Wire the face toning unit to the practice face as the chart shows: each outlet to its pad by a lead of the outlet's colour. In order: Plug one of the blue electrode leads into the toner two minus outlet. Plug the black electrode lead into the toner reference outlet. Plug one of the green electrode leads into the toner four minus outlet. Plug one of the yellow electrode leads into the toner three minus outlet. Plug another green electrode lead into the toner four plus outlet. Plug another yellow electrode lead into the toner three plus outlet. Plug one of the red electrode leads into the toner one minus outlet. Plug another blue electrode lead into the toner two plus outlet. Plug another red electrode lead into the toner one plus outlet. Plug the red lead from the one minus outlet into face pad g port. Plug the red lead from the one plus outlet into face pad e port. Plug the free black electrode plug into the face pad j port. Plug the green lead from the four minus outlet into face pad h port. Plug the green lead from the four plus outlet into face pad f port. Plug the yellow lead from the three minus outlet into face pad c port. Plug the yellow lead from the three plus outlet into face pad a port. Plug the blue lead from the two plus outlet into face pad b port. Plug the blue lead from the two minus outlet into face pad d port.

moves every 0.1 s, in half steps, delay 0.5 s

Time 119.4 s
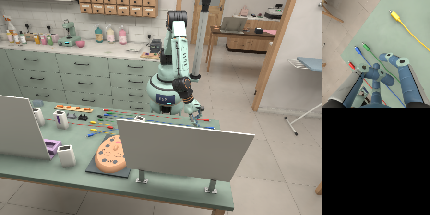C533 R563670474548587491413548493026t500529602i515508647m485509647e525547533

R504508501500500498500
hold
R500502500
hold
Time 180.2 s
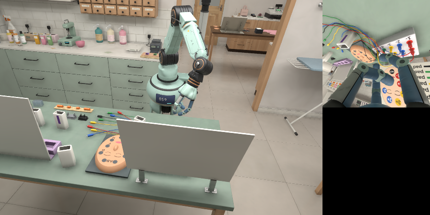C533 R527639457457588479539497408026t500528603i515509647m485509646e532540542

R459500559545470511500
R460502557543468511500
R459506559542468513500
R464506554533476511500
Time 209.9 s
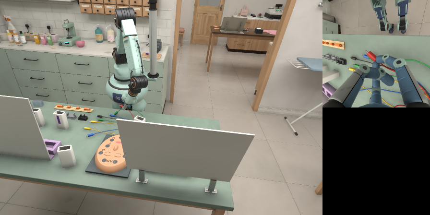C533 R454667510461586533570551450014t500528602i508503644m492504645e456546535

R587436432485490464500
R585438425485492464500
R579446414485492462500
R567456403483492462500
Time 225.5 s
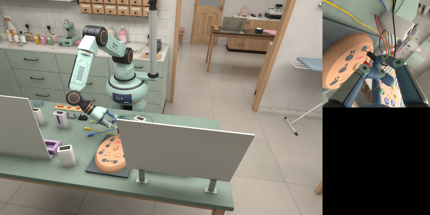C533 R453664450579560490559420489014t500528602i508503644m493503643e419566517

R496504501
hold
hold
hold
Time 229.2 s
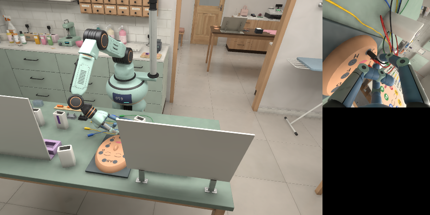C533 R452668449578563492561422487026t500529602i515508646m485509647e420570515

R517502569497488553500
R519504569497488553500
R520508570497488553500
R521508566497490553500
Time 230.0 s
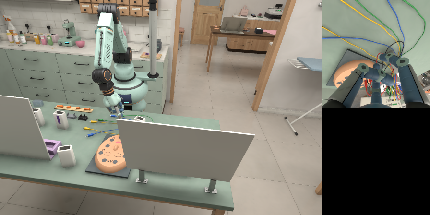C533 R450665475527596495596473500026t500529602i515508646m485509647e435541538

R522520564498490551500
R518526563496490550500
R516530560496490550500
R511532545496492538500
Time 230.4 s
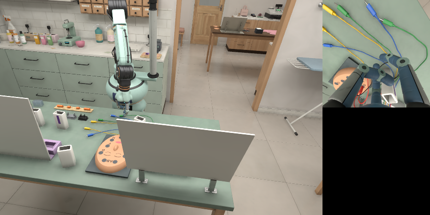C533 R454667491486599494599514509026t500529602i515508646m485509647e446536545

R503534533497494526500
R496530520499498514500
R494522507501500506500
R496516501
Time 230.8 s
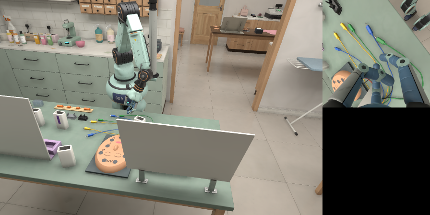C533 R457672505451587489585550515026t500528602i515508646m485509647e460539544

R498510502
hold
hold
hold
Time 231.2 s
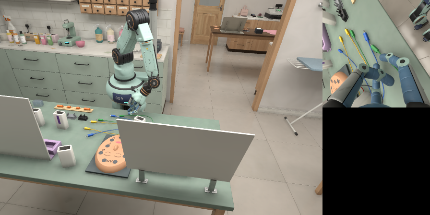C533 R457678511437577486575564517026t500529602i515508646m485509647e473548540

R482512500500502500500
R465524501500504500500
R469526500
R482520498
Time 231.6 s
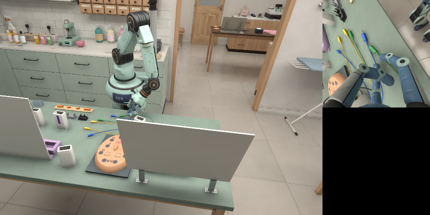C533 R457680511437577486575564517026t500528602i515508646m485509647e474550538

R490512498
hold
R498504500i501504502m499504502
Ri502506503m498506503
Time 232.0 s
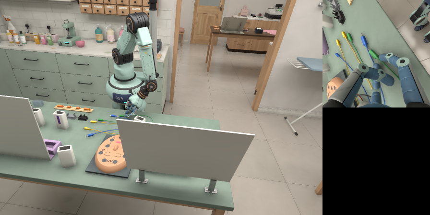C533 R452683511437577487575564516026t500529602i515508646m485509647e473551536

Ri491499500m509498500
Ri481493489m519492489
Rm518493489
Ri488496492m513496491
Ri490500495m511500494
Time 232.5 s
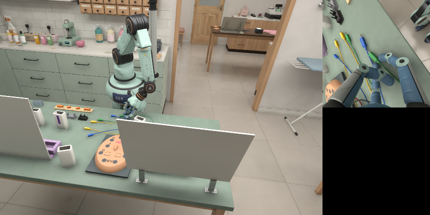C533 R451685511437577487575564516023t500529602i514506646m486506645e472553534

Rm511501495
hold
hold
hold
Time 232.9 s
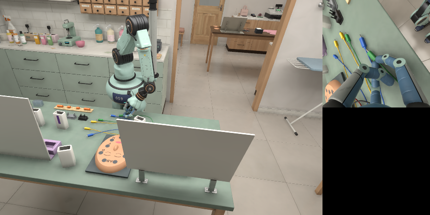C533 R451685511437577487575564516013t500528602i508502643m492501643e472553534

hold
R504476499499500496500
R509452496500502490500
R507432487501504476500
R503424474502506462500
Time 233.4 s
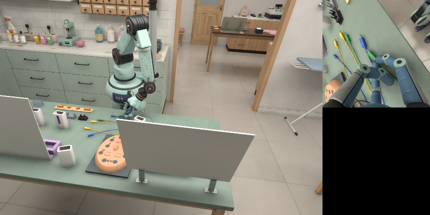C533 R451685511437577487575564516014t500528602i508503643m493502643e472553534

R496426458503508454500
R492434447504508450500
R492444439503508447500
R489452432500508449500
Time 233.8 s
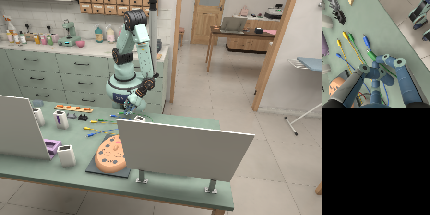C533 R452679510442580488579560515014t500529602i508503643m493502643e469548537

R486460428500508451500
R485466425502506449500
R483474421503506447500
R482482419501508445500
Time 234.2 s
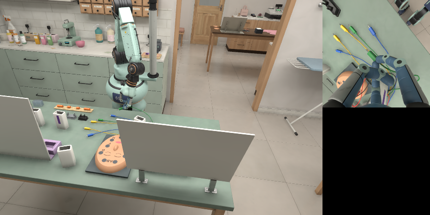C533 R452663501473596491595528511014t500528602i508503643m493503643e451533551

R483488415501508445500
R480494416501508447500
R480504416499508447500
R480512416499508445500
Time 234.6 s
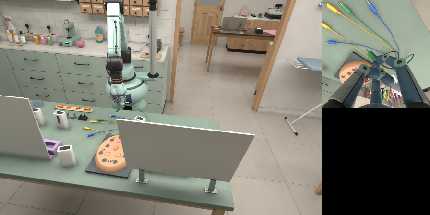C533 R450655485510599493599491505014t500529602i508503643m493503643e440532553

R480524420501508445500
R478534426503508447500
R483540443501506457500
R490540461500504471500
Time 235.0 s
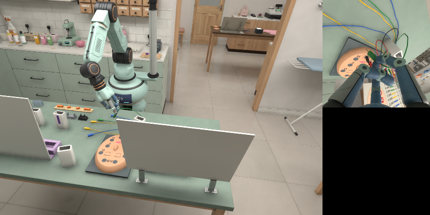C533 R447652466547588491588453498014t500529602i508503643m493503643e431540540

R498534479499502484500
R502526492
R502516498500502498500
R502510500
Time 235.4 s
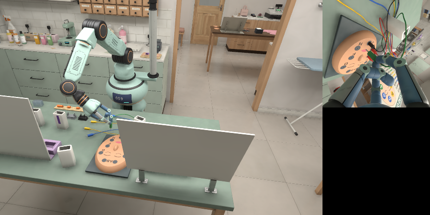C533 R442657449576564488564424494013t500528602i508503643m493503643e418559523

hold
R500502500
hold
hold
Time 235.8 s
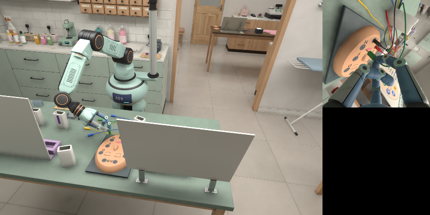C533 R442663445582556487556417493014t500529602i508503643m493503643e413571516

R507510493503500505500
R513518488505500507500
R513518488503500505500
R510512490502500502500
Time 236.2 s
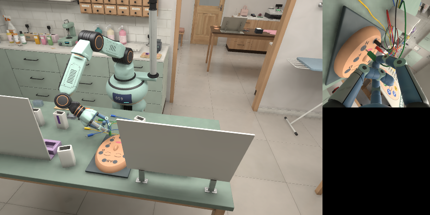C533 R442664445582556487556417493014t500528602i508503643m493503643e413572516

R507508495
R502508498
R498504502
R495504503
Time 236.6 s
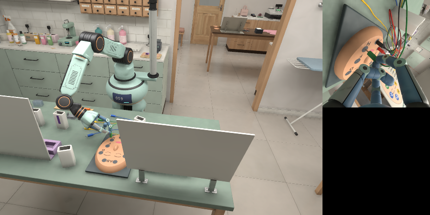C533 R443666443580559488558419491014t500529602i508503643m493503643e414573515

hold
hold
hold
hold
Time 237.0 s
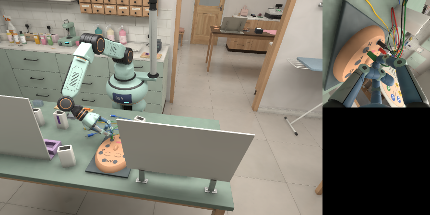C533 R444668442580559488559420491014t500529602i508504643m493503643e415575514

R500508502
R498514502
R496520501
R496522501
R495524503
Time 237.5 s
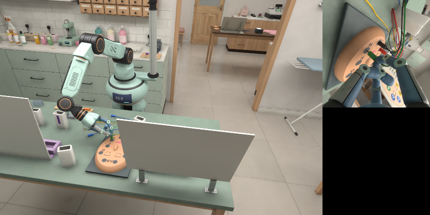C533 R444668443580559488559420491014t500528602i508504643m493504643e415575514

R495522503i489493493m511493493
R502520498m511490493
R509510494i490491493
R509498496t500500499
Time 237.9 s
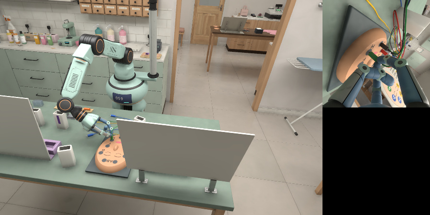C533 R443670443580559488558419491017t500529602i508507644m493507644e414576513

R509488498i490492494m511492493
R506490499i489496495m510495494
R502494500
hold
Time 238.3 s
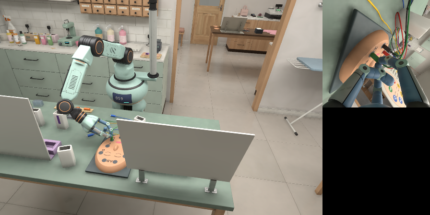C533 R443672443580559488558419491019t500528602i508509644m492510644e413578513

hold
Rt500500501i508505501m492505501
Ri509505499m491505499
Ri509505499m491505499
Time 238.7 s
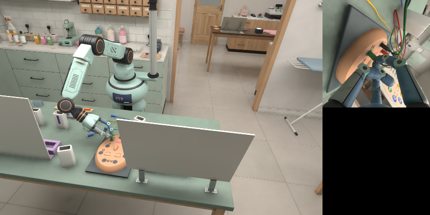C533 R444671443580559488559420491013t500528601i508503643m493503643e414576513

Ri509505501m490505501
Rt500500499i503503503m496503503
Ri500501504m500501504
Ri497500503
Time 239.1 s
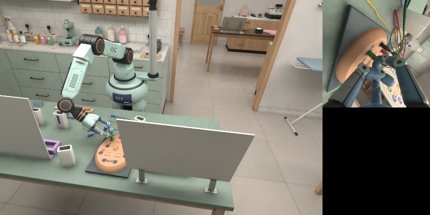C533 R444670443580560488559420491015t500529602i509504643m492504642e414576513

Rm503499502
hold
Rt500500501
hold
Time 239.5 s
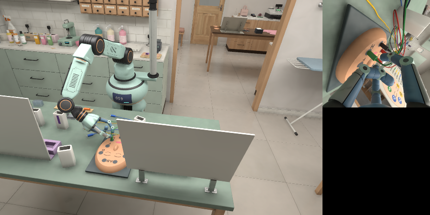C533 R444670443580560488559420491030t500528602i518509644m482509644e414576513

hold
R482486507501500506500
R464472515502500513500
R459468532505500527500
R462472547507498544500
R474482556508498553500
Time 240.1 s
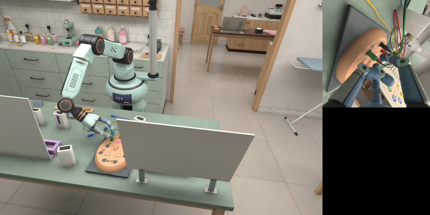C533 R444670443580560488559420491026t500529602i515509646m485508646e414576513

R484492560507498555500
R489500563509498557500
R493504564509498557500
R497506565509500557500
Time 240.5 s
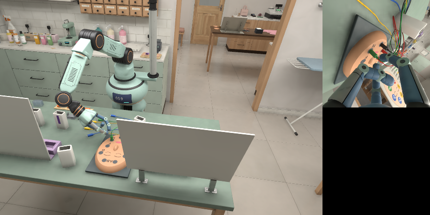C533 R437666447573568489567427489026t500529602i515509646m485508646e414568518

R499508565508500559500
R501512566508498559500
R502514562507498557500
R500516561507498557500
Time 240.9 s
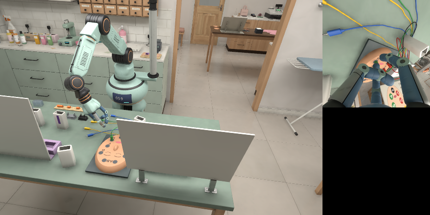C533 R432664460541591494590458487026t500528602i515509646m485508646e423552528

R500520561507500557500
R500526559509500557500
R499530555507500557500
R495534546506498548500
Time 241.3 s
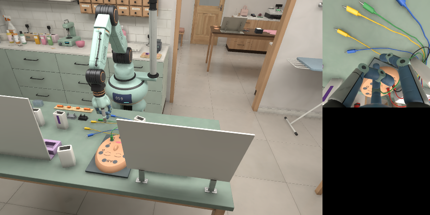C533 R430666474501600500599499486026t500529602i515509646m485508646e434543536

R490538537505498536500
R489534522503500523500
R492524511
R495514505499500504500
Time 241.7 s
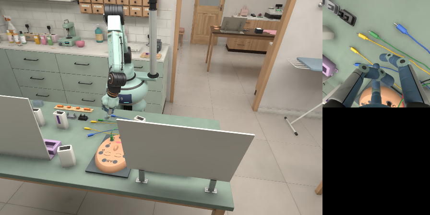C533 R429671488461592506591539488026t500529602i515509646m485508646e444543536

R497510504
hold
R500502500
hold
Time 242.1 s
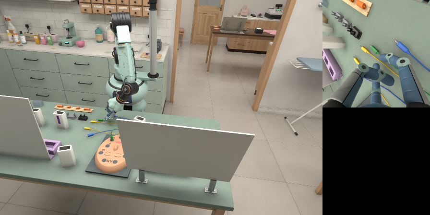C533 R426678496437578508577563490026t500529602i515509646m485508646e452551528

hold
R487512503500502500500
R474524507
R474526507500502500500
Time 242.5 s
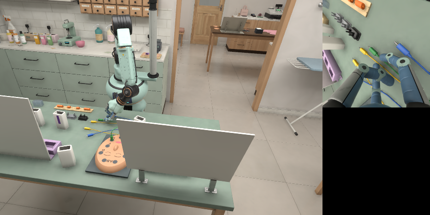C533 R426680497436576508576564490026t500529602i515509646m485508646e453553527

R483520505
R492512500
R496506499m499502501
Ri501504502m498504502
Ri502506503m497507502
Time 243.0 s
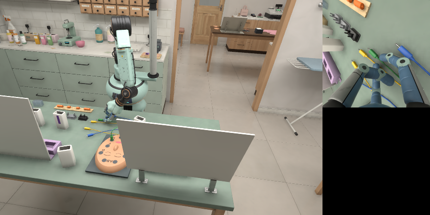C533 R423682497436576509576564489026t500528602i515509646m485508646e452555525

Ri490499500m509499500
Ri481493489m518492490
Ri482493489
Ri488496492m512496492
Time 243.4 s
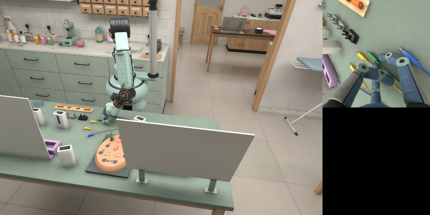C533 R421685498436576509576565489023t500529602i514506645m486506646e451556523

Ri490501495m510500495
Rm510501496
Rt500500499i490501496
hold
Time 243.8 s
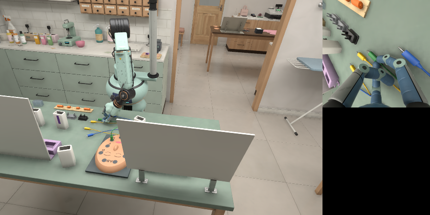C533 R420685498436576509576564489014t500529602i508503644m492503644e451556523

hold
hold
R512474500501500496500
R525444499499500494500
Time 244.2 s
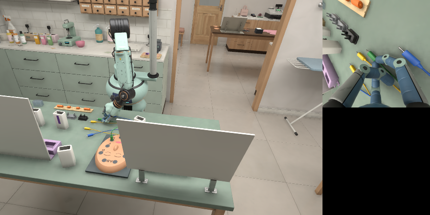C533 R420685498436576509576564489014t500528602i507503643m492503644e451557523

R543420501498500487500
R561410502498500481500
R576406505499500477500
R585408505499500475500
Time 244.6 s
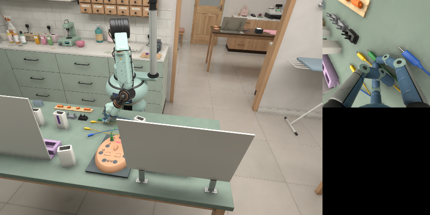C533 R421685498436577509576564489014t500528601i508503644m492503644e451556523

R591412502497502473500
R598414500497502473500
R600416498497500473500
R601418496499500473500
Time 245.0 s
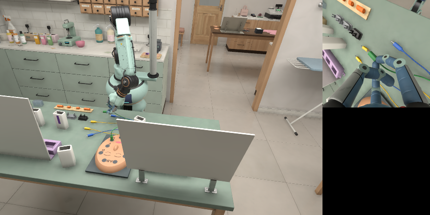C533 R432667498445583507583555488014t500528601i507503644m492503644e450544536

R598418491499500475500
R597416483497502473500
R591416474497502473500
R587416465497500473500
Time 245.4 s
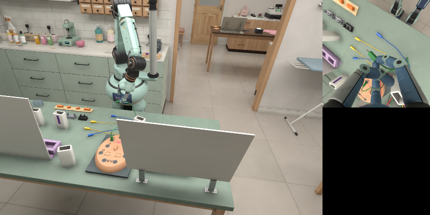C533 R453648498462592505591538487014t500528601i507503644m492503644e449533552

R581418451497500473500
R574420436497500475500
R565430419497500475500
R556440403497500473500
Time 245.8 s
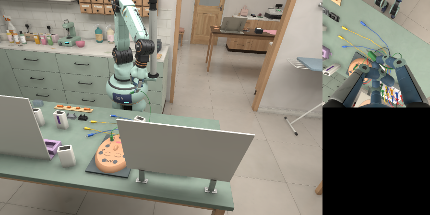C533 R474630495480598502597520486014t500529601i507503644m492503644e449529561

R543458388497500473500
R533476380495500473500
R517502375495500474500
R503526376495500474500
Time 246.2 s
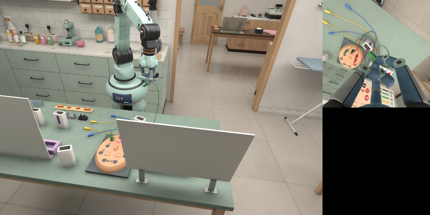C533 R492612483499600500599501486014t500528601i507503644m492503644e451530559

R485554383495502473500
R468574396495502473500
R448586416493500472500
R430592435493500472500
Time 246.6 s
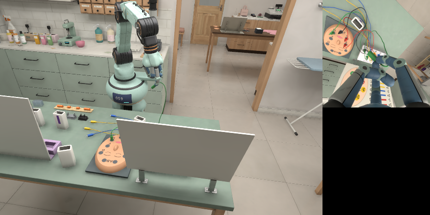C533 R501604459518598498597482486014t500529601i507503643m492503644e456539543

R409590457495502474500
R397584477495502474500
R389572496495500474500
R382566507497500475500
